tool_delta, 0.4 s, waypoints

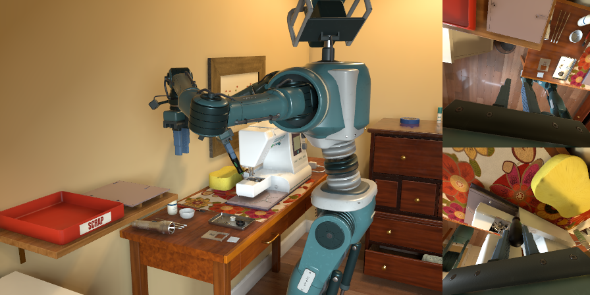R 41 445 1902, 42 91 4, -23 7 97, 25. L -120 284 1293, 0 100 0, 51 0 86, 23. Base. Camera 1382, 0 21 98, 100 2 0

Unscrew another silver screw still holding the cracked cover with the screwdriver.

R490504501502508501475 L500500500 B500500500
